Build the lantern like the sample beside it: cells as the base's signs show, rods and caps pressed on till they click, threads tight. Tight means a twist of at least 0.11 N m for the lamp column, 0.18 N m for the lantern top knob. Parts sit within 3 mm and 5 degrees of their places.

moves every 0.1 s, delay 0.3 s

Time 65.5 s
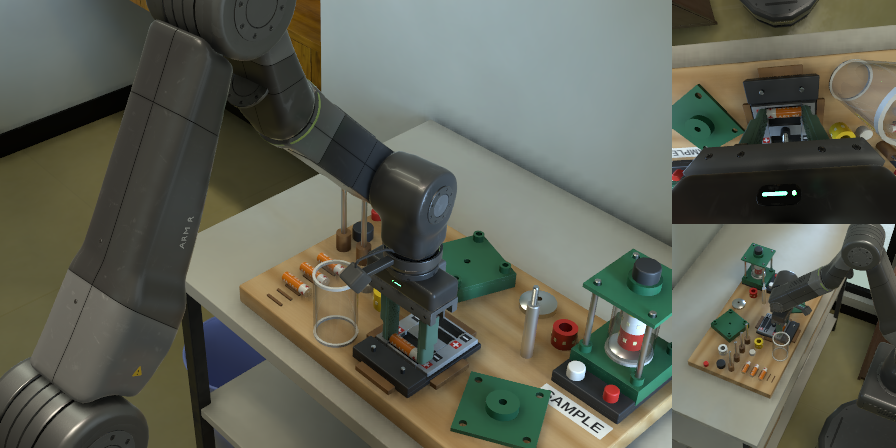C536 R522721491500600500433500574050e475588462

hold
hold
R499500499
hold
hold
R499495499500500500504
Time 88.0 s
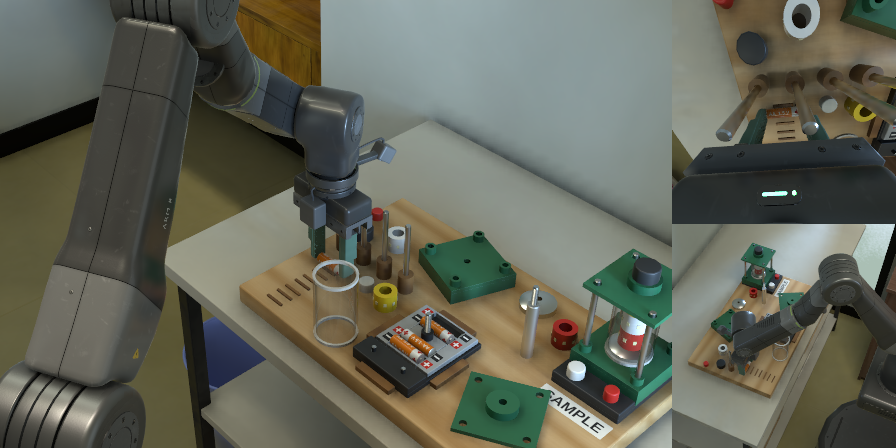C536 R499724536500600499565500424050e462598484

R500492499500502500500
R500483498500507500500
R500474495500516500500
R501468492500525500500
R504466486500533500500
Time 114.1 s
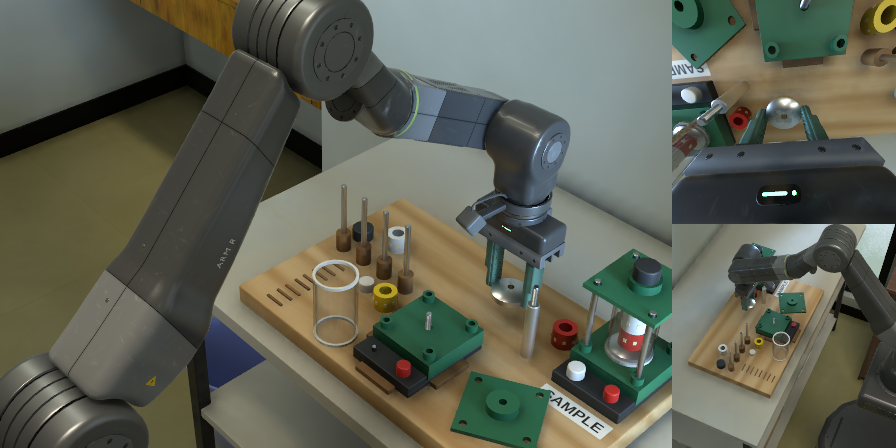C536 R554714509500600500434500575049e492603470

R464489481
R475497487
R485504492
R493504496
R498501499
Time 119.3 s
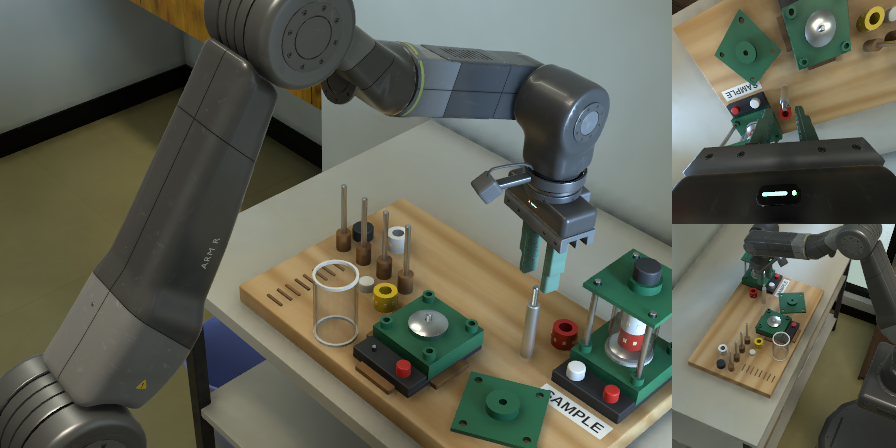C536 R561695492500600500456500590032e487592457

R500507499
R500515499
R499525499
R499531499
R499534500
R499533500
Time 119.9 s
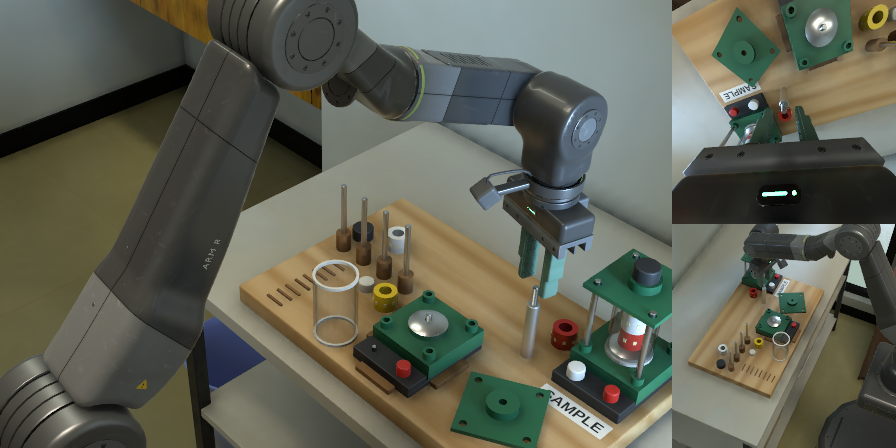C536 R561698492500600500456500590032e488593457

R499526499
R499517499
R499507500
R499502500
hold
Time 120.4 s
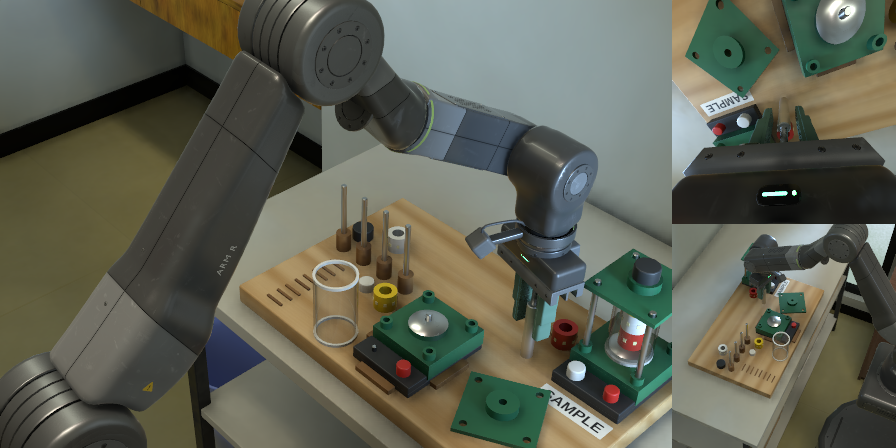C536 R561715492500600500456500590032e494599462

R499499499500500500468
hold
hold
hold
hold
hold
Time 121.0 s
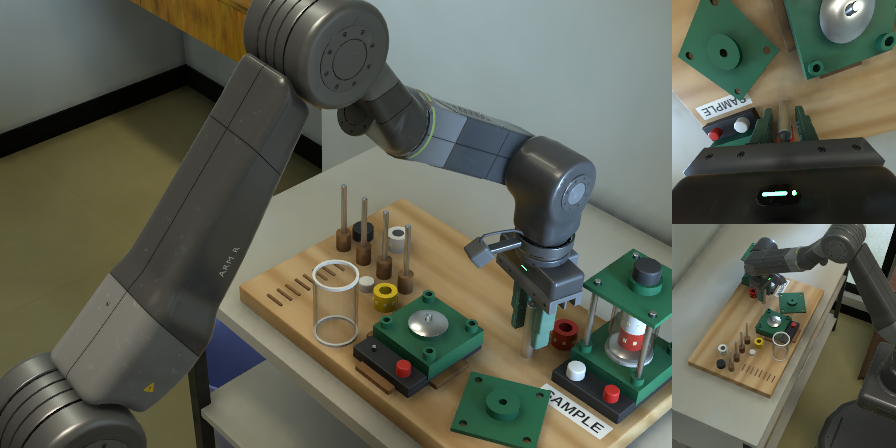C536 R561717492500600500456500590032e495600463

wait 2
R500490500
R500481500
R499476500500498499500
R497477499500493499500
R493482500500482500500
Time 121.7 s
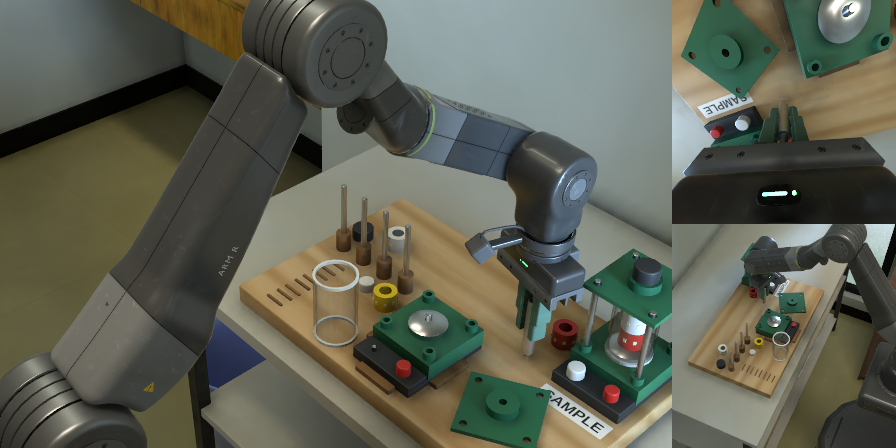C536 R561715492499600500456500590015e494600462

R489487501500471501500
R484490501500460500500
R482492501500453500500
R481494501500449500500
R482496502500448500500
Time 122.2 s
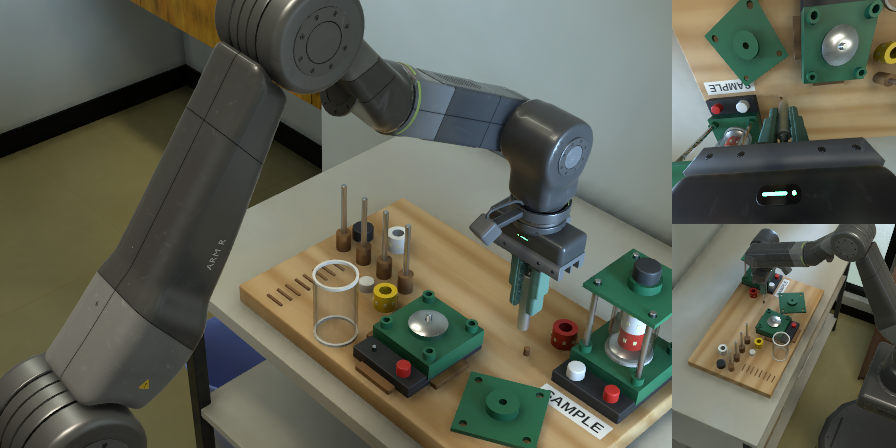C536 R557705493500600500429500570015e489595459

R483496502500448500500
R483496501500448500500
R483496501500447500500
R483497501500447500500
R484497502500447500500
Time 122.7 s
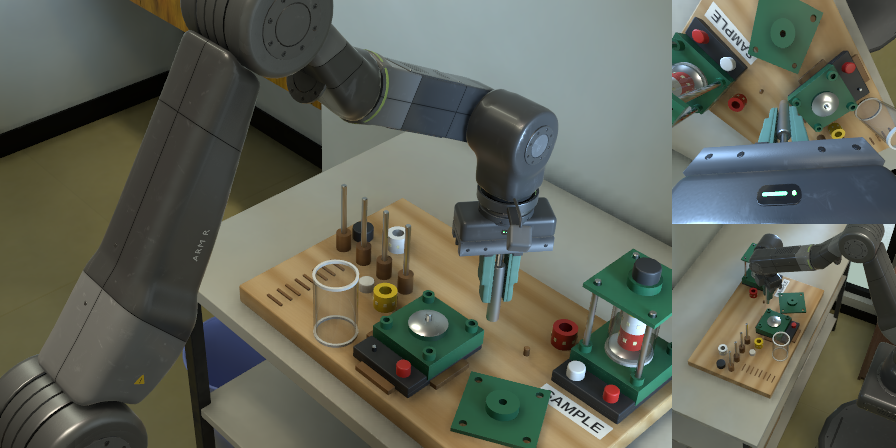C536 R548703494500600500402500481015e483590458

R483497502500448500500
R482496501500448500500
R482497501500448500500
R481496502500452500500
R481497501500457501500
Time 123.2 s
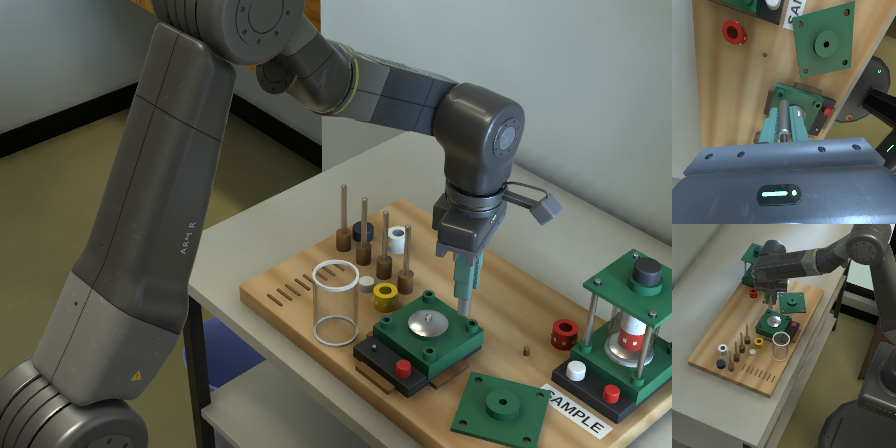C536 R539701495500600500463500407015e477587457

R485497501500468501500
R489498500500479500500
R494498500500489500500
hold
hold
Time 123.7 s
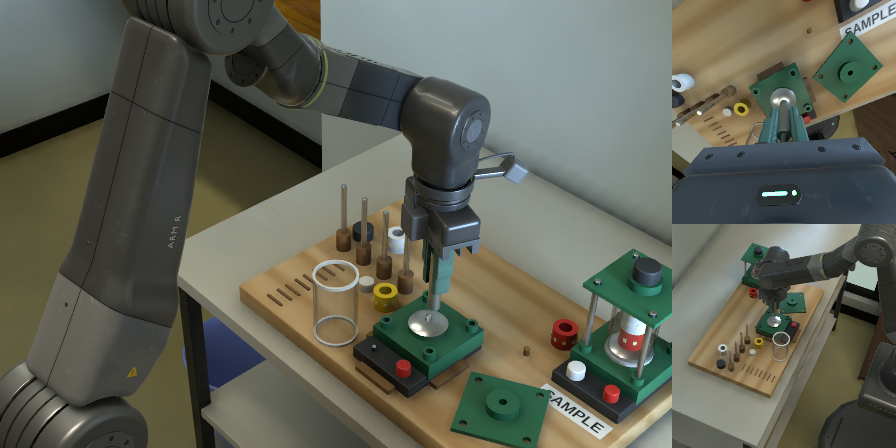C536 R530700496500600500538500407015e471584455

R499500499
hold
R500502500500500501500
R501504500
R501506499
R499506499
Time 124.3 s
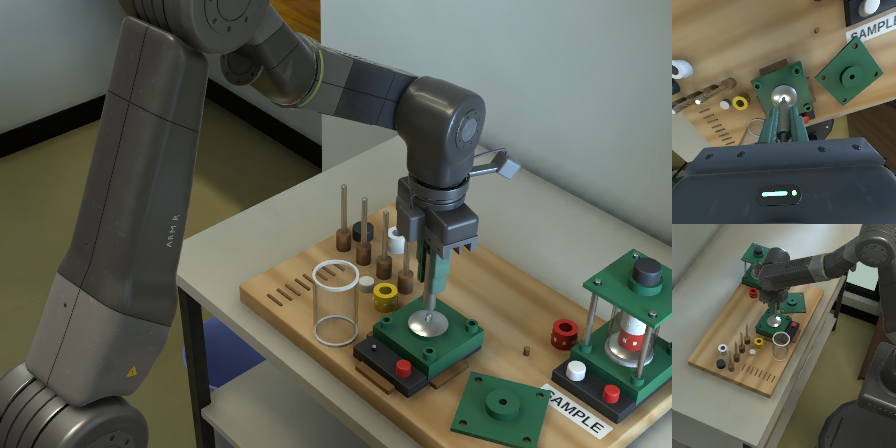C536 R529700496500600500543500410015e470583455

R499507499500500500500
R499507500
R500504499
hold
hold
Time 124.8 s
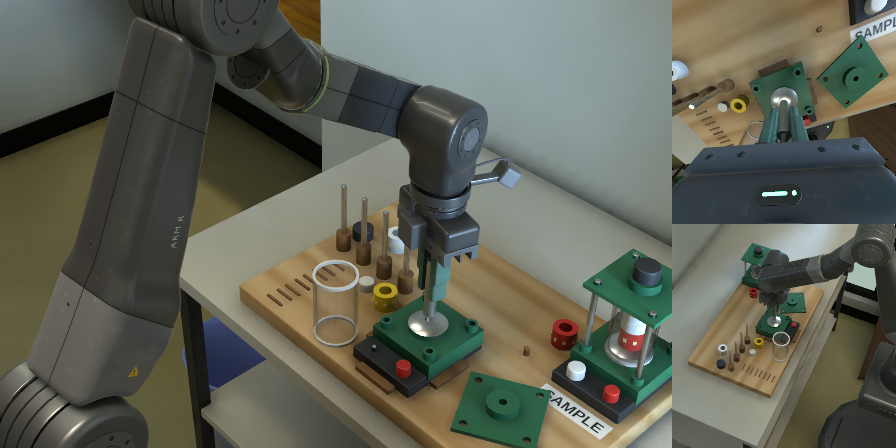C536 R530703496499600499543500410015e472585457

R500501500500524500500
R499501499500548499500
R499501499500556499500
R500501499500557500500
R500501499500558500500
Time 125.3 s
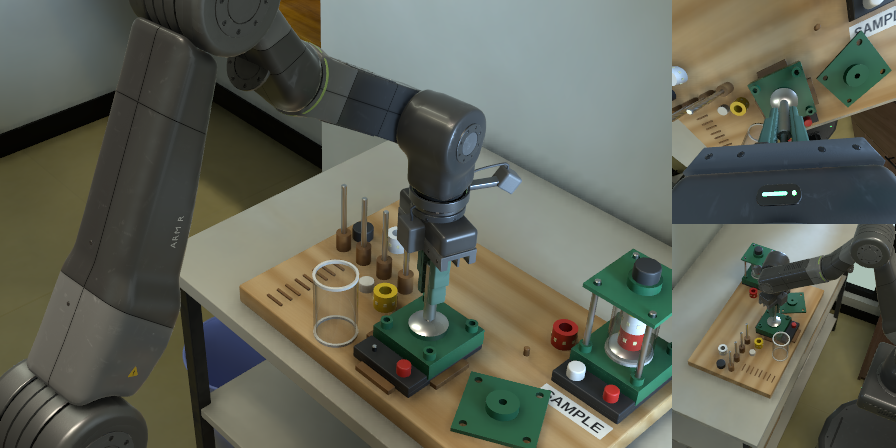C536 R529704496500600500530500405015e472585457

R499501498500558500500
R499501498500557500500
R499501498500557500500
R499501499500558500500
R499500499500558500500
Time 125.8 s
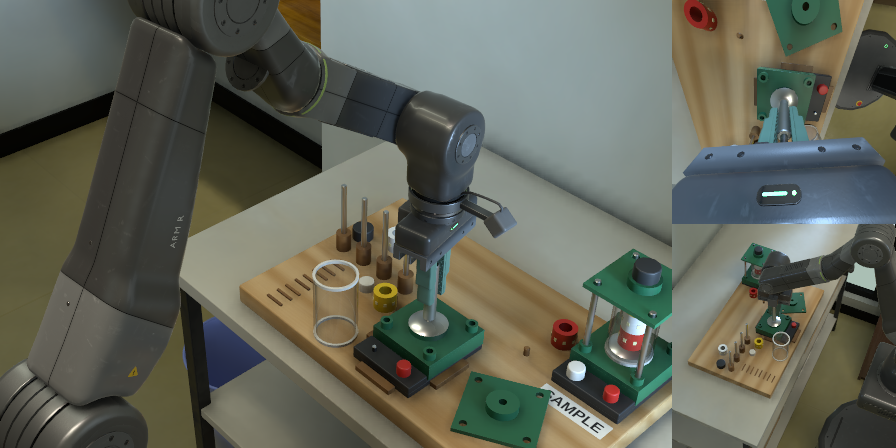C536 R529704496500600500431500427015e472585457

R498500499500558500500
R498500499500557500500
R498500499500557500500
R498500499500557500500
R498500499500557501500
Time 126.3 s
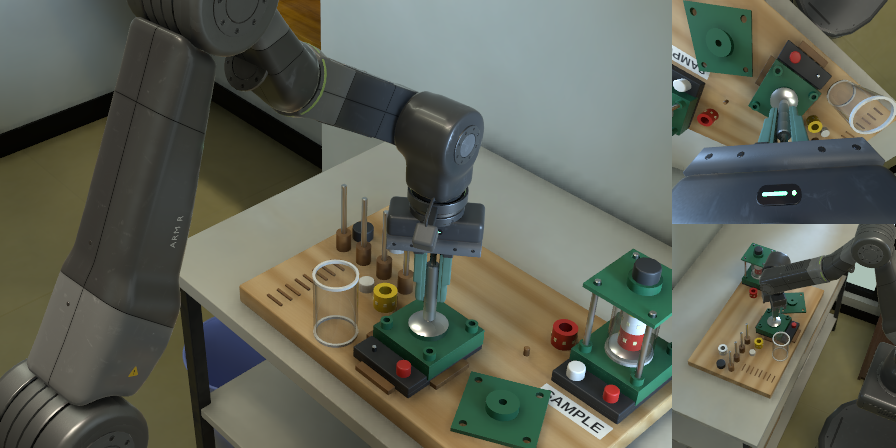C536 R529704496500600500404500526015e471584457

R498500500500557501500
R499500500500557500500
R499500500500556500500
R499500500500556500500
R499500500500557500500
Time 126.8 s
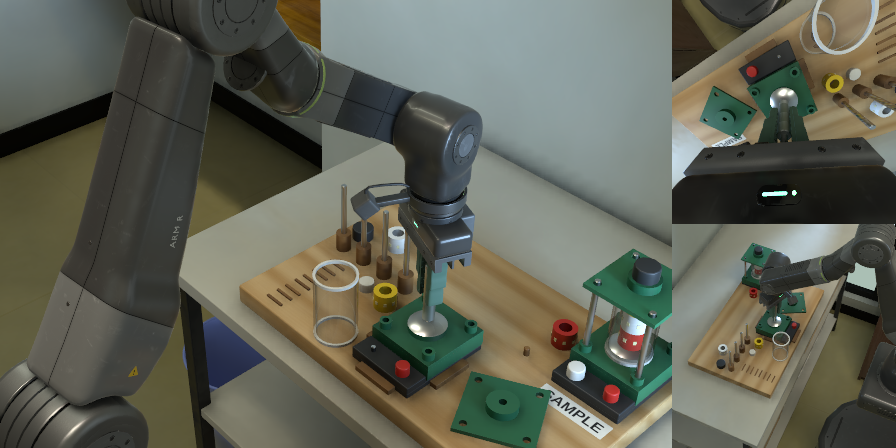C536 R529704496500600500477500597015e471584457

R499499500500557500500
R500499500500557500500
R500499500500557500500
R500499500500557500500
R500499500500557500500
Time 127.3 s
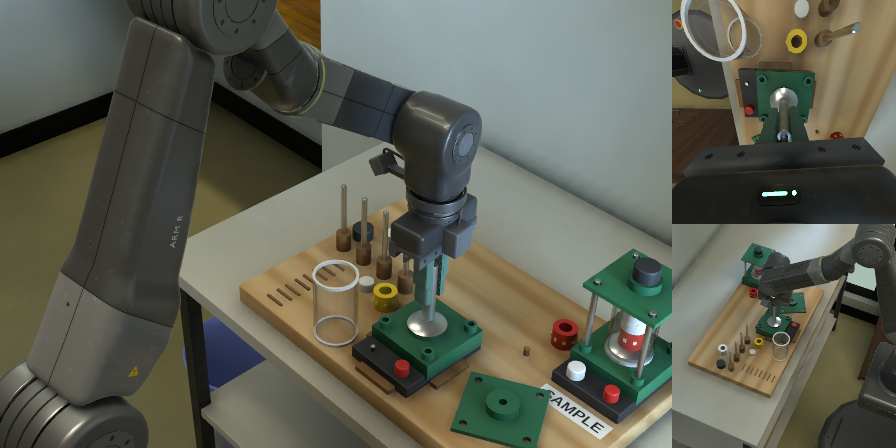C536 R529704496500600500575500566015e471585457

R500499500500553500500
R500499500500533500500
hold
hold
hold
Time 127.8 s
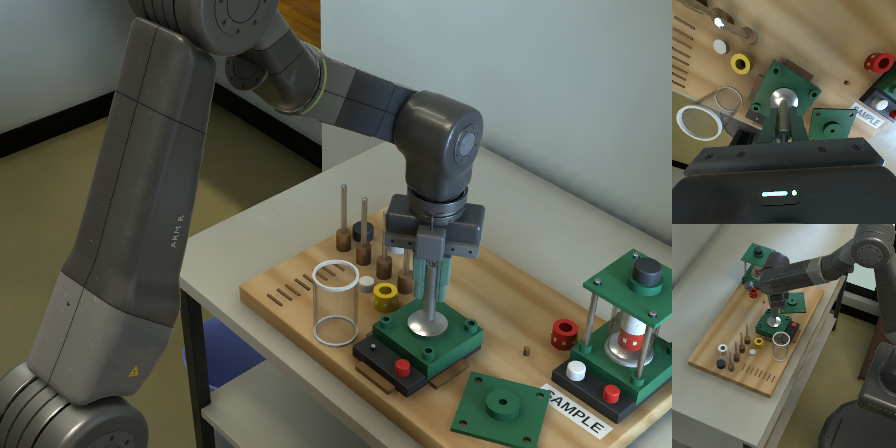C536 R529704497500600500595500468015e472585457

R500499500500500500510
R500499500500500500509
hold
hold
hold
hold
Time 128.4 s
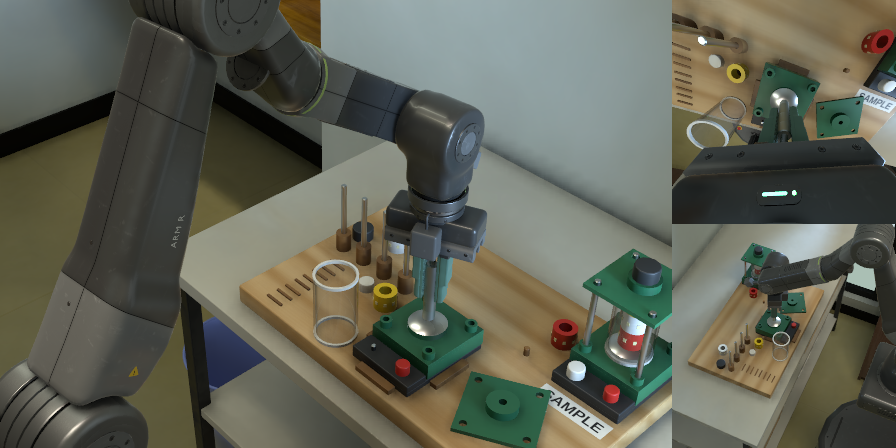C536 R529704497500600499591500458015e472585457

R499500498501487500500
R498500497501464500500
R499499498500448500500
R499499499500443499500
R499499499500443500500
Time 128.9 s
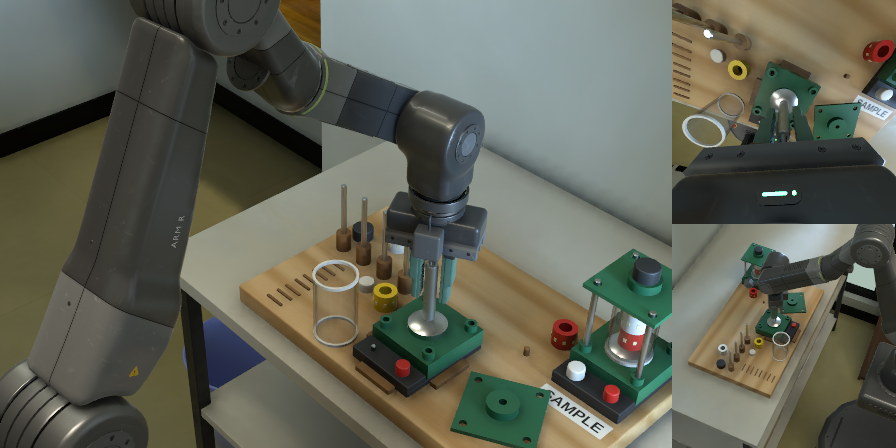C536 R529705496500600500596500473024e472585457

R499499499500443500500
R500499499500442500500
R499500499500442500500
R499499499500443500500
R499499499500443500500
